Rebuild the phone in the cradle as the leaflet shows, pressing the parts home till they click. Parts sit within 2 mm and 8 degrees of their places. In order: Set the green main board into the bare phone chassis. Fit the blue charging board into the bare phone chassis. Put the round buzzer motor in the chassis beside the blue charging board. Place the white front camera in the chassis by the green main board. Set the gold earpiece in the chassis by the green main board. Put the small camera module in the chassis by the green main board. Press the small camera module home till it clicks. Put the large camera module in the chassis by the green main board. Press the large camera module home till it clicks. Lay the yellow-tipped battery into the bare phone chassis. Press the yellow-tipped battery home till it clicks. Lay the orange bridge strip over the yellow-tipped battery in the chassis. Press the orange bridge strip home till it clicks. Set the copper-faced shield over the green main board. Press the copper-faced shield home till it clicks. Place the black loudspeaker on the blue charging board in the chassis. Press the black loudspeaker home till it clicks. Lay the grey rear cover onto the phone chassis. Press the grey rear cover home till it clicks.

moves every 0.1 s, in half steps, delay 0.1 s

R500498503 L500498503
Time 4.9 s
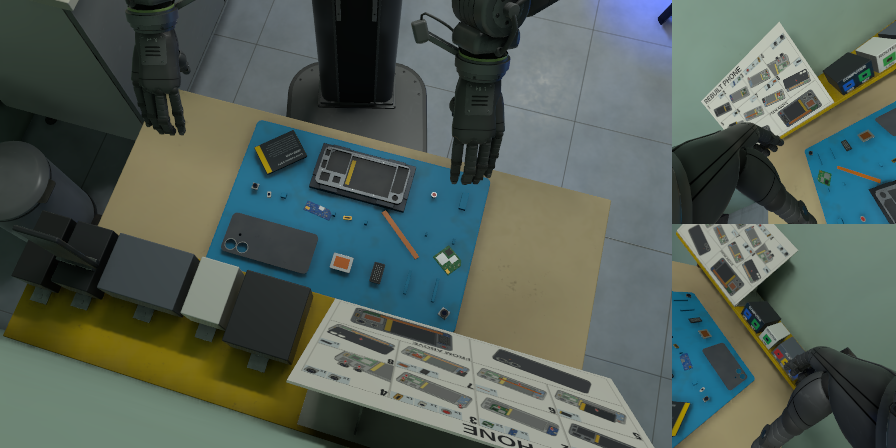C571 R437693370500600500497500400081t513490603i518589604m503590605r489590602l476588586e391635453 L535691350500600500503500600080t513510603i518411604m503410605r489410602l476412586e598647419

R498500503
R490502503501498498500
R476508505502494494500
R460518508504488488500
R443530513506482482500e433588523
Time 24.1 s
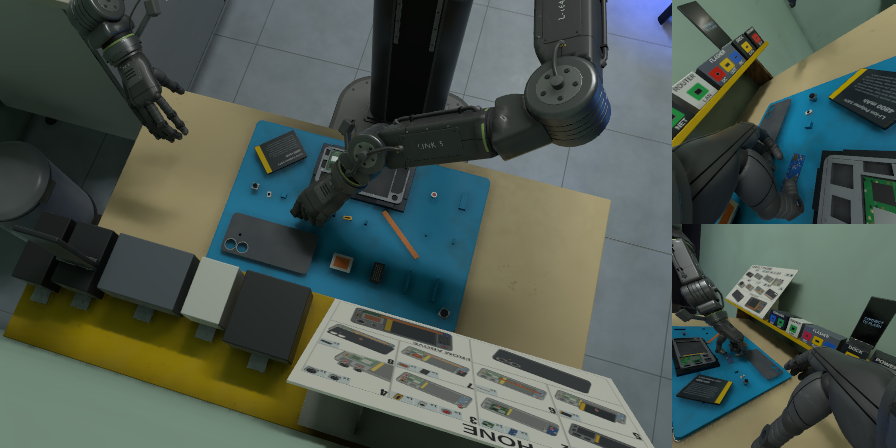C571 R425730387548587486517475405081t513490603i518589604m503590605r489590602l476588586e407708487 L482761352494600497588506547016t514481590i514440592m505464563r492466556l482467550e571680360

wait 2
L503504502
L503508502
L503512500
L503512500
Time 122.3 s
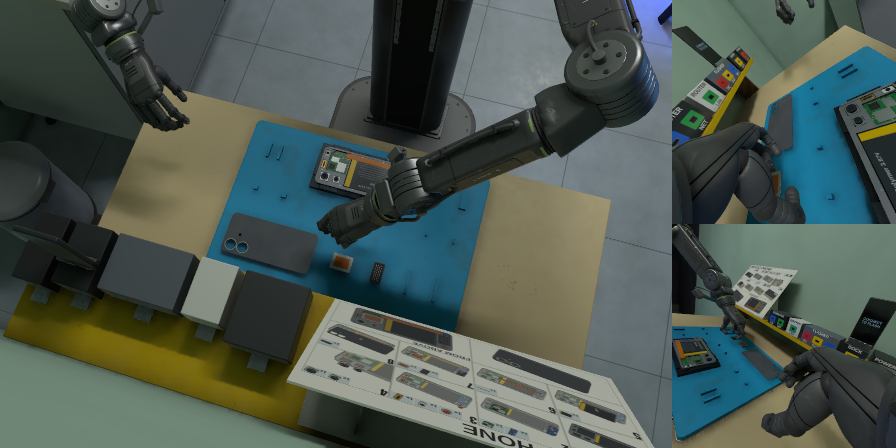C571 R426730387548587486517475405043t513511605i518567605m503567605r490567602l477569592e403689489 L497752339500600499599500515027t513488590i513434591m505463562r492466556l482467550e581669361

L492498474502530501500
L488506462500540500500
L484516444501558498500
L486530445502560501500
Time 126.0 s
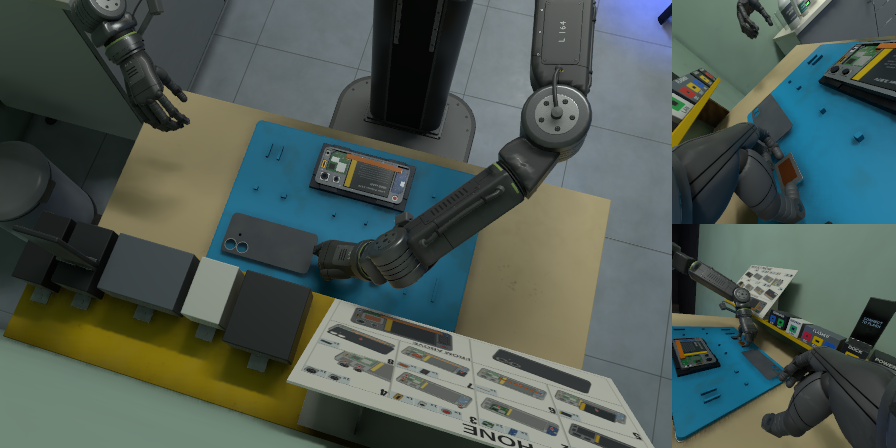C571 R426730387548587486517475405043t513511605i518567605m503567605r490567602l477569592e403689489 L493760327500600500596500472020t514484591i514440592m505463559r492466553l482467548e572697361

L502452528
L502452556
L500466592m500500499r500499498l500499499e542456493
L501480614
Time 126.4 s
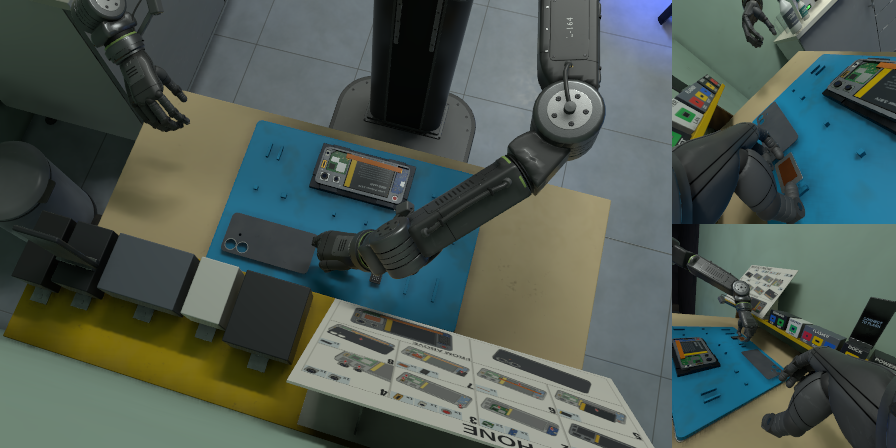C571 R425730387548587486517475405043t513511605i518567605m503567605r490567602l477569592e403689489 L493754330500600500596500472019t514484591i514440592m505463557r492466551l482467546e575692360

L498492628
L499498633
L498500635502502501500e512456501
L499500630
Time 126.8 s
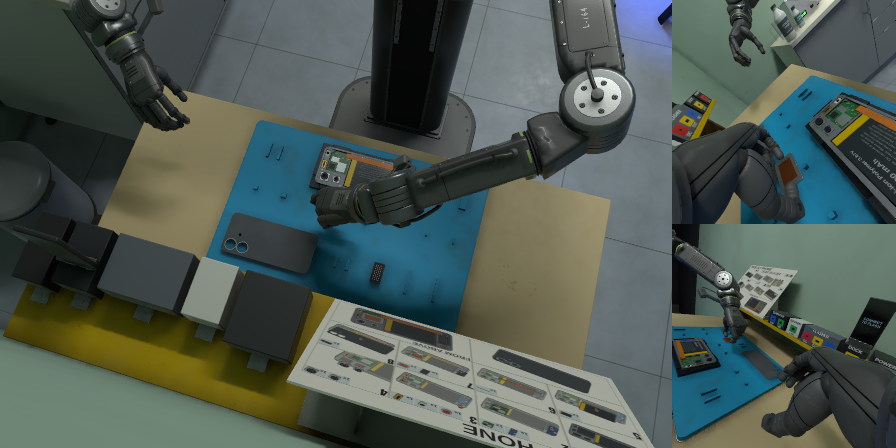C571 R426730387548587486517475405043t513511605i518567605m503567605r490567602l477569592e403689489 L492751349500600499596500472019t514484591i514440592m505463556r492465550l482466545e582685360

L500510616
L499520596
L501530563
L501530536
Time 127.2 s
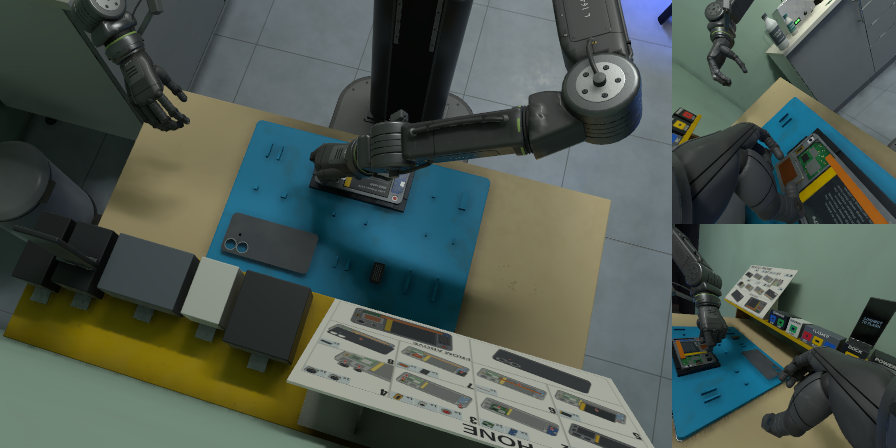C571 R425730387548587486517475405043t513511605i518567605m503567605r490567602l477569592e403689489 L492753369500600500596500471019t514484591i514440592m505463556r492465550l482466545e581678360

L504524515
L502516507
hold
L502502501
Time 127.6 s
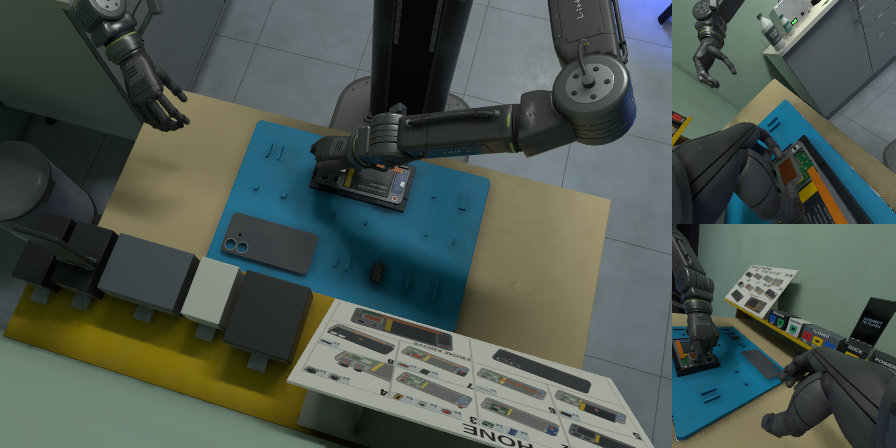C571 R426730387548587486517475405043t513511605i518567605m503567605r490567602l477569592e403689489 L492757373500600500596500471019t514484591i514440592m505463556r492465550l482466545e579679360

hold
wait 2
L502500501503498500500
L502500501506498499500
L502502501507496500500
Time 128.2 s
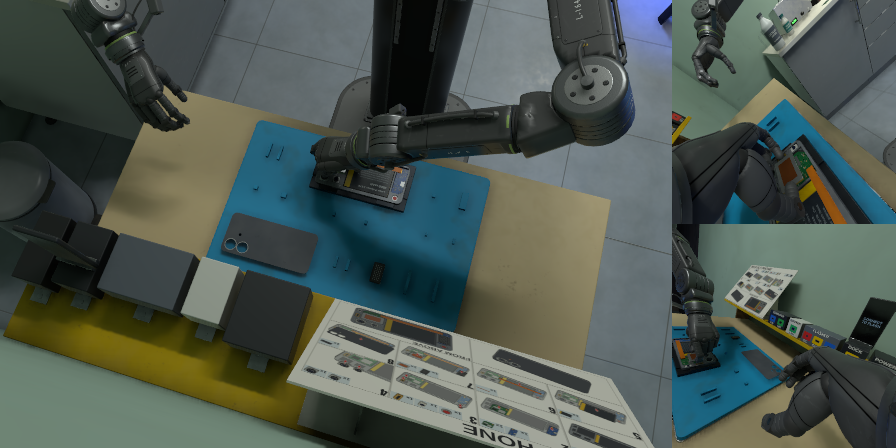C571 R426730387548587486517475405043t513511605i518567605m503567605r490567602l477569592e403689489 L491758373500600501596500471019t514484591i514440592m505463556r492465550l482466545e579679360

L502504501507496500500
L503508502
L503508502
hold
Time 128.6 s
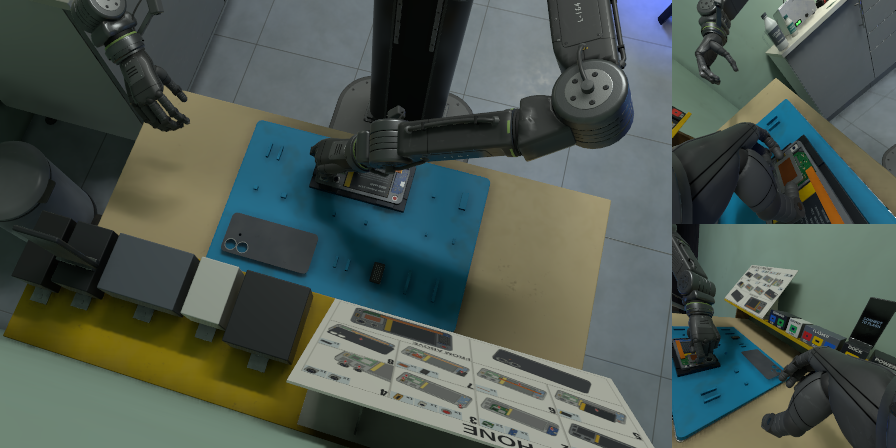C571 R426730387548587486517475405043t513511605i518567605m503567605r490567602l477569592e403689489 L491758373500600505596501473019t514484591i514440592m505463556r492465550l482466545e580681360

hold
hold
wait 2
Lt500499500i500503499
Lt499500500i500501500
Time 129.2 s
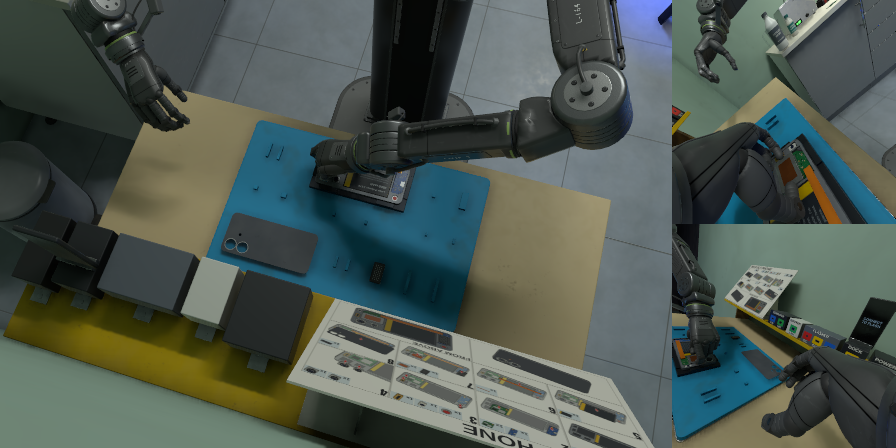C571 R425730387548587486517475405043t513511605i518567605m503567605r490567602l477569592e403689489 L491759373500600505596501473019t514484591i514440592m505463556r492465550l482466545e580682360

Lt500501500i500499500
Lt500502500i500498500
Lt500503500i500497500
Li500496500m500500503r500500502l500500501
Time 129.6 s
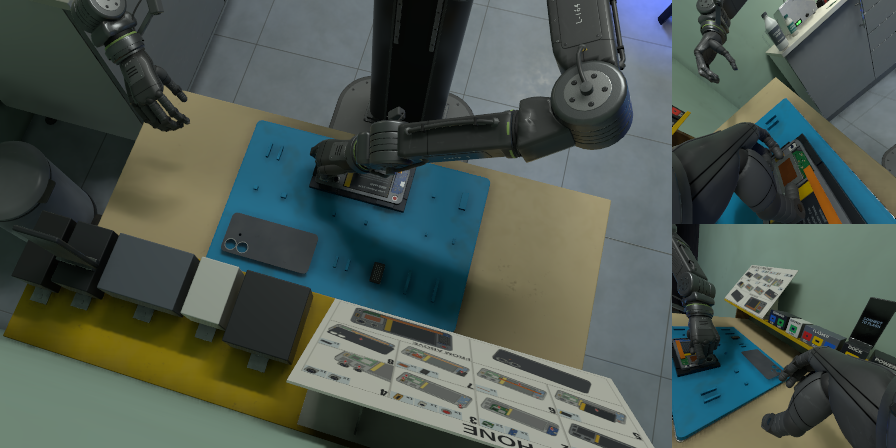C571 R425730387548587486517475405043t513511605i518567605m503567605r490567602l477569592e403689489 L491759373500600505596501473021t514485591i514439592m505463556r492465550l482466545e580682360

Lt500500499i500497499m500500504r500502503
Li499498499m500500505
L502494501r500501503l500500501
L502484501m500500502l500500501
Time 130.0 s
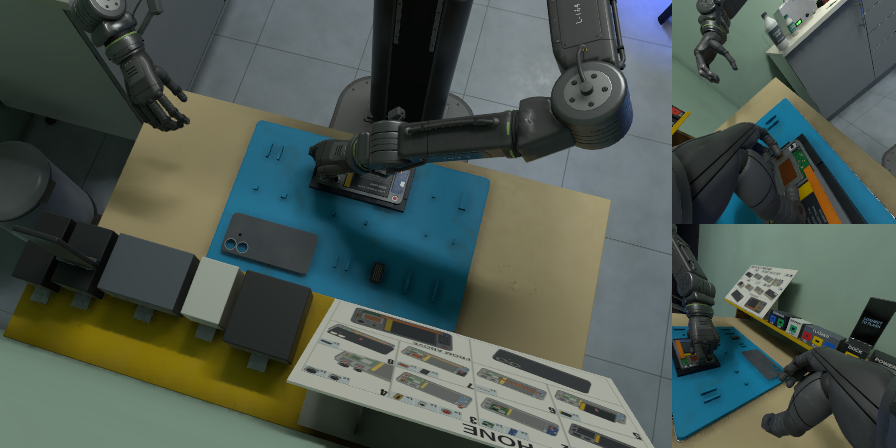C571 R425730387548587486517475405043t513511605i518567605m503567605r490567602l477569592e403689489 L491759373500600505596501473024t514486590i514435592m505463560r492467552l482466546e580682360

L502478501l500500501e504486501
Lm500500501r500499502l500501503e497488500
hold
hold
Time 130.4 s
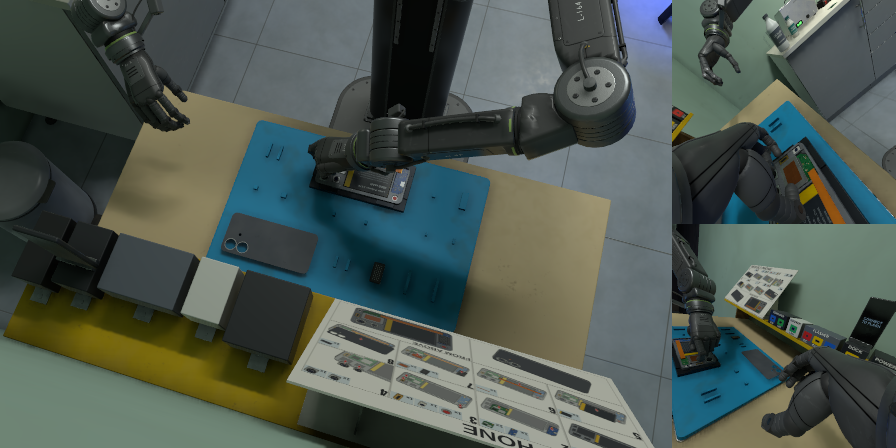C571 R426730387548587486517475405043t513511605i518567605m503567605r490567602l477569592e403689489 L491756373500600505596501473024t514486590i513435592m505463562r492466555l482466548e580680360

hold
hold
L504502501498500503500t500498500i501503500
L504504501495500506500t500496500i501505500
L504506501496500509500t500496500
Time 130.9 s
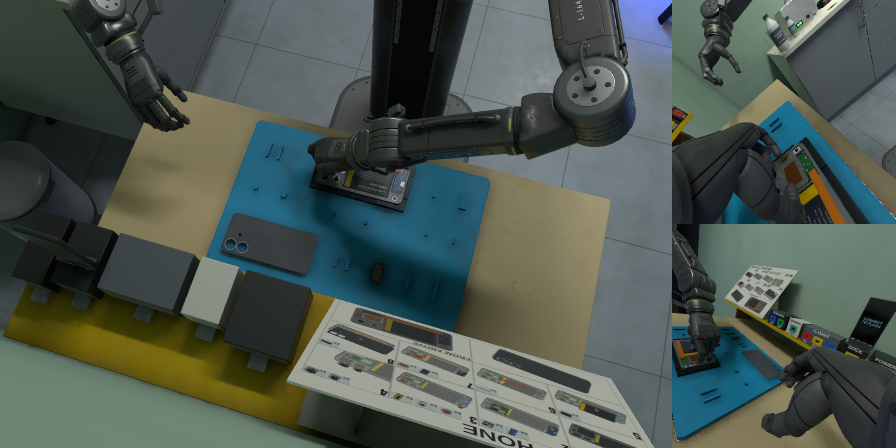C571 R425730387548587486517475405043t513511605i518567605m503567605r490567602l477569592e403689489 L491757373500600505596501473023t514485590i513435592m505463562r492466555l482467550e580680360

L503508500496500509500t500497500i500505500
L502512501t500498500i500505500
L502516501i500505500
L503518502t501497500i501505500
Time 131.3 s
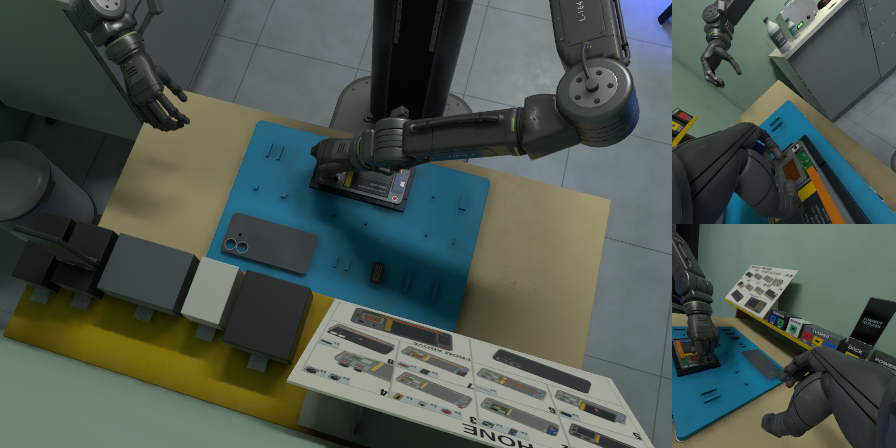C571 R426730387548587486517475405043t513511605i518567605m503567605r490567602l477569592e403689489 L491758373495600502596505473016t514481590i514442592m505463562r492466555l482467550e581680360

L503518502t501497500i501505500
L503520502t501496501i501505500
L502524501t501496501
L502524501t501496501i500504501
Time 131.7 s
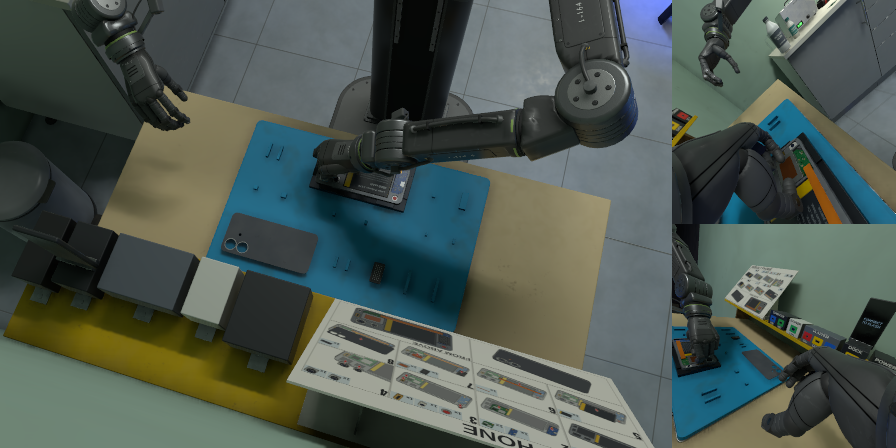C571 R426730388548587485517475405043t513511605i518567605m503567605r490567602l477569592e403688489 L491760373495600502596506473011t514479590i515447591m505463562r492466555l482467550e581682360

L502520501
L502510501t501497502i500503501
L502496501t501497502i500503501
L502484501
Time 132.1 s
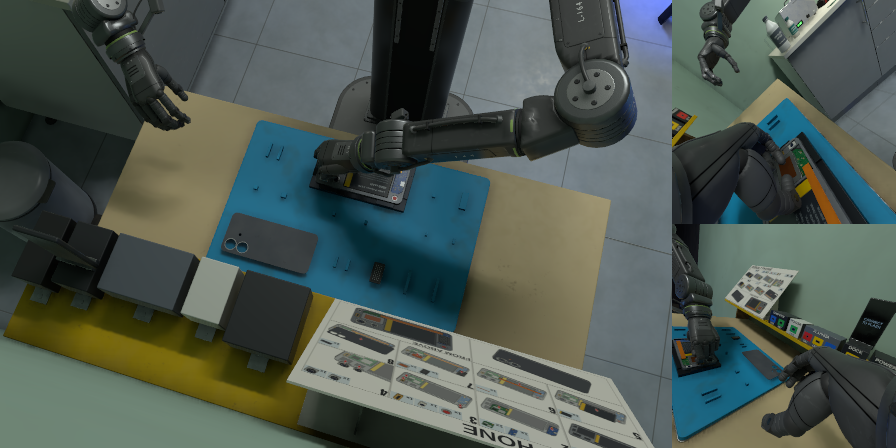C571 R426730388548587485517475405043t513511605i518567605m503567605r490567602l477569592e403688488 L491760373495600502596505473007t514476589i515449590m505463562r492466555l482467550e580682360

L503476502500500500500t500496501i500504501e502480501
L503476502t500496501i500504501
Lt500496500i501504500
Lt500496500i501505500
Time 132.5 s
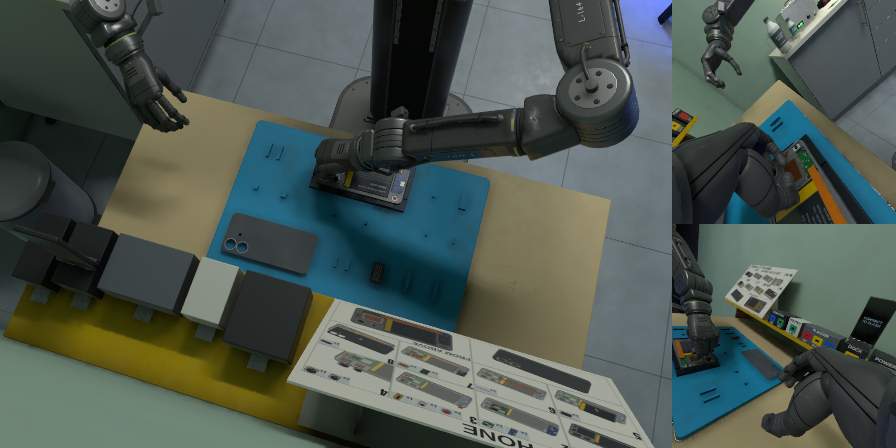C571 R425730387548587486517475405043t513511605i518567605m503567605r490567602l477569592e403689489 L491757373495600502596505473002t514473590i515453592m505463562r492466555l482467550e581680360

Lt500496500
Lt500496500
Lt500496500
L504490498t500504500i499491500
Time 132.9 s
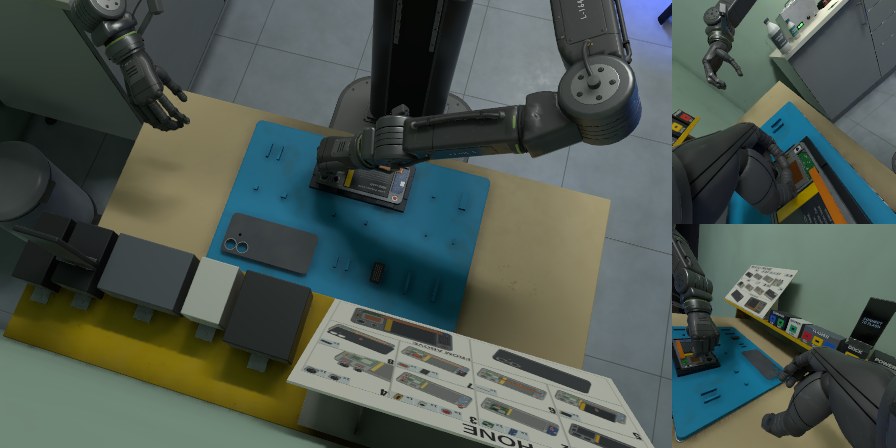C571 R425730387548587486517475405043t513511605i518567605m503567605r490567602l477569592e403689489 L491757373495600502596505473000t514468591i516457592m505463562r492466555l482467550e581679360

L507476490t500510499i498486499
L514468468t500512500i498486499
L524472436498500499500
L534482406500500497500
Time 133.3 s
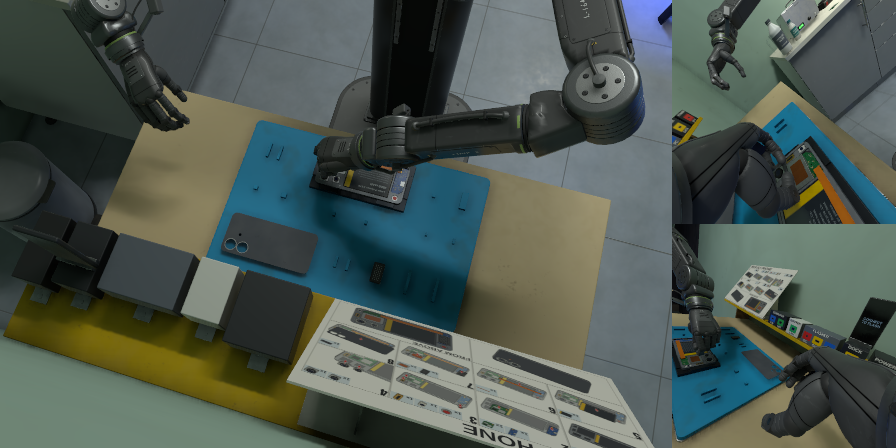C571 R425730387548587486517475405043t513511605i518567605m503567605r490567602l477569592e403689489 L492754371495600502596505473008t514475590i515446591m505463562r492466555l482467550e583679360

L542492385498502496500t500501500
L545496377e523538502
L546498373498502496500e509532501
L546498373e496526499
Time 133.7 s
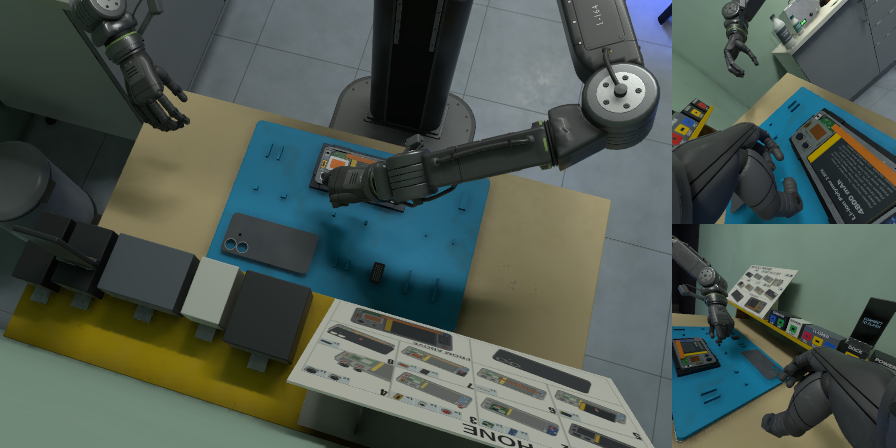C571 R426730387548587486517475405043t513511605i518567605m503567605r490567602l477569592e403689489 L498752354497600501596503473013t514479591i514442591m505463562r492466555l482467550e589685361

L546500373498502496500
L543508380
L538520397
L527532426497500498500
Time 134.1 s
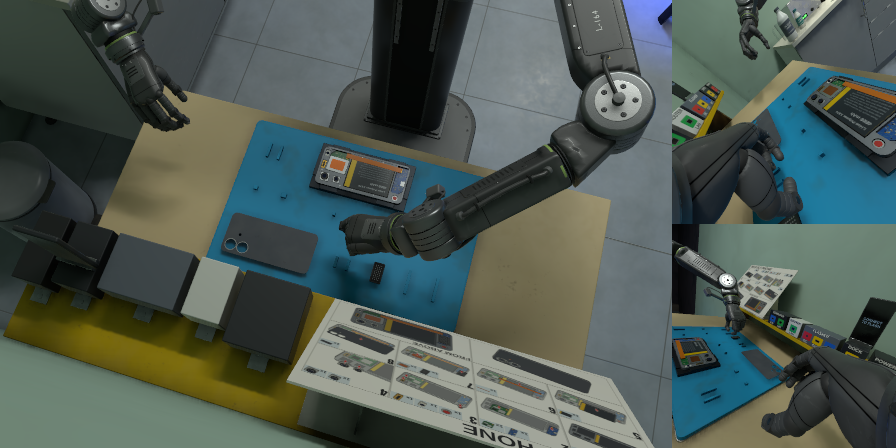C571 R425730387548587486517475405043t513511605i518567605m503567605r490567602l477569592e403689489 L505752333499600501596501472013t514479591i514442591m505463562r492466555l482467550e588689361

L516536457
L509532481
L504522495498500499500
L503512500
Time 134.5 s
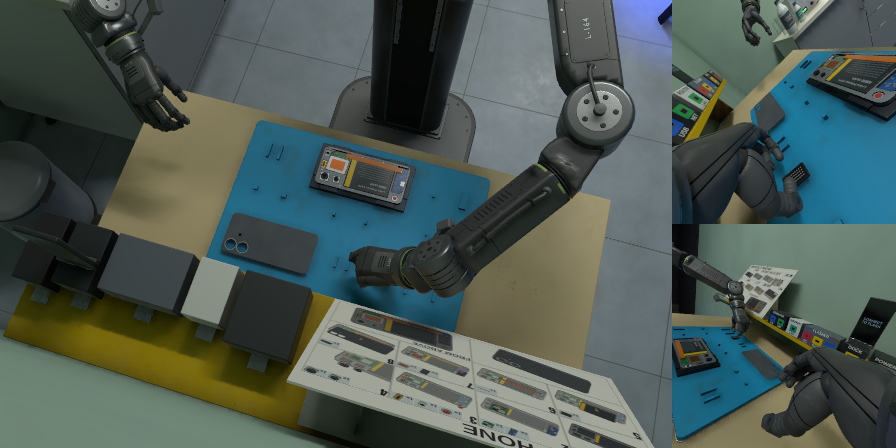C571 R425730387548587486517475405043t513511605i518567605m503567605r490567602l477569592e403689489 L509757323500600501596500471013t514479591i514442591m505463562r492466555l482467550e584694361

hold
hold
hold
hold
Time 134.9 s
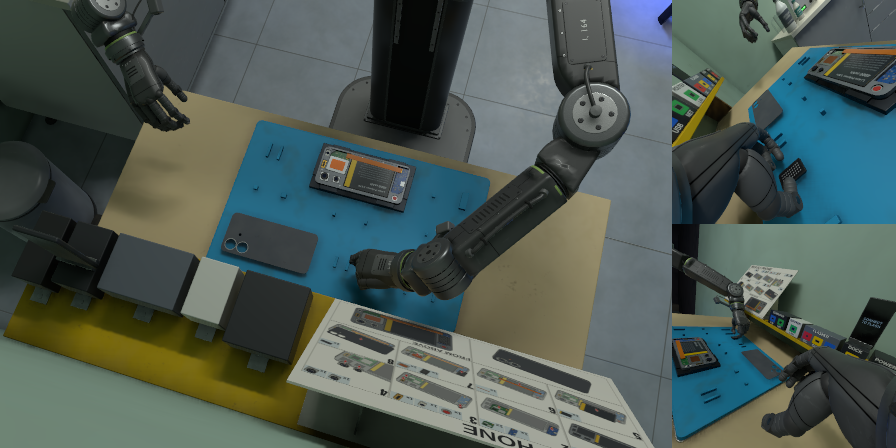C571 R426730387548587486517475405043t513511605i518567605m503567605r490567602l477569592e403689489 L509759322500600500596500471013t514479591i514442591m505463562r492466555l482467550e583695361

hold
L503508502
L503516502
L503518502
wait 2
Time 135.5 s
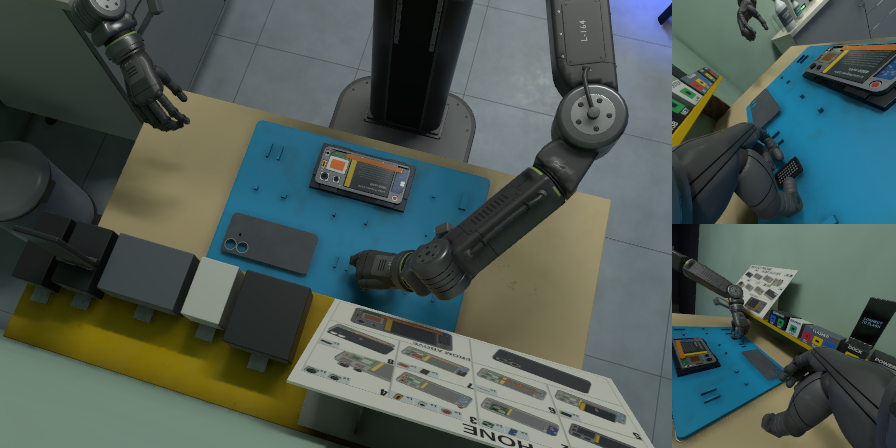C571 R426730387548587486517475405043t513511605i518567605m503567605r490567602l477569592e403689489 L509761322500600500596500471013t514479591i514442591m505463562r492466555l482467550e583697361

hold
hold
Lt500495500i500505501
hold
hold
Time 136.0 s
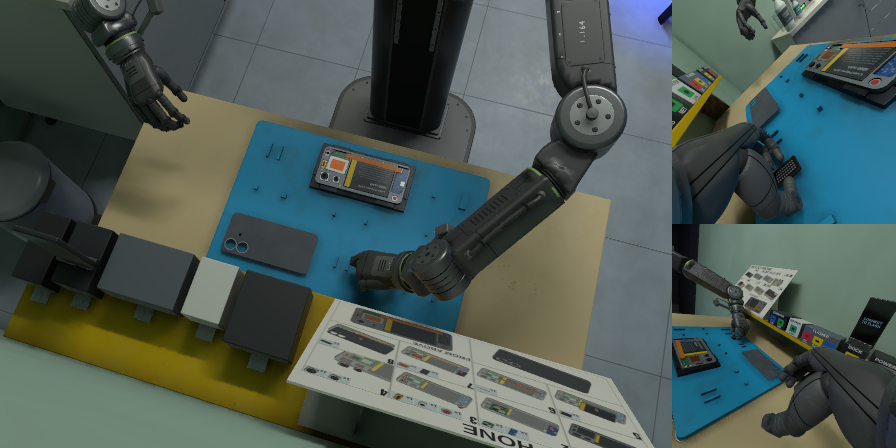C571 R426730387548587486517475405043t513511605i518567605m503567605r490567602l477569592e403689489 L509762322500600500596500471011t514477591i514444592m505463562r492466555l482467550e583697361

L502498501i501506500
Lt500502499i501502498
Lt500499498i501504497m500500498r500500498l501500499
L503494502i500503498m500500497l501500498
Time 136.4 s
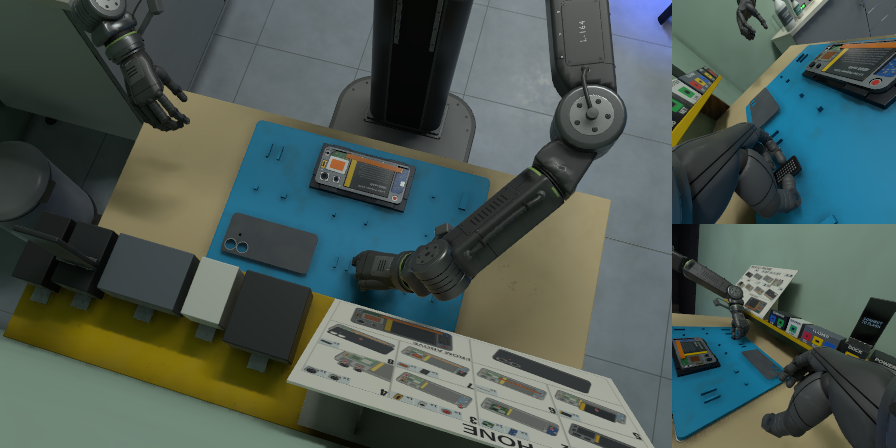C571 R425730387548587486517475405043t513511605i518567605m503567605r490567602l477569592e403689489 L509761322500600500596500471008t514476591i515448592m505463562r492466555l482467550e583697361

L503488502t501496499r500500497
L503472502m500500497l500500498
L503458502i500504499m500500497r499500498l500500498e505472496
L508450523i501504499r499500498
